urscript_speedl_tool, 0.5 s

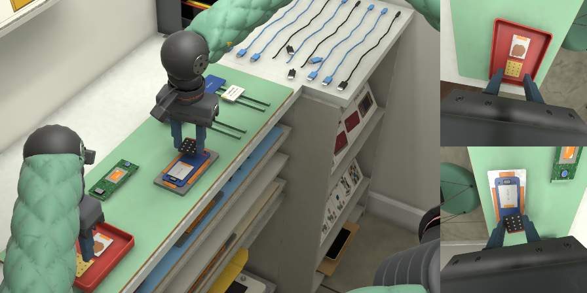R -60 846 982, 0 100 0, -94 0 34, 37. L -241 841 711, 0 100 0, 86 0 -50, 43. Camera 901, 0 66 75, 100 0 0

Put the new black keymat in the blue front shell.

speedl(in_tool([0.010, -0.011, 0.023, -0.01, 0.00, 0.24]), a=5) # right
rq_move(188) # right
speedl(in_tool([0.000, 0.000, 0.000, 0.00, 0.00, 0.00]), a=5) # left
rq_move(155) # left
